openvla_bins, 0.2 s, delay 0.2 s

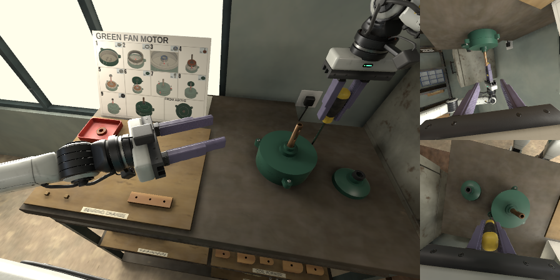R 317 -67 528, 0 66 75, -100 -6 5, 29. L 7 -19 429, 93 -23 28, -35 -70 62, 60. Base. Head 12 49. Camera 535, 0 -66 -75

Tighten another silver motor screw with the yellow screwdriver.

128 128 129 127 183 193 0 128 128 128 128 128 128 119 128 128 128 128 128
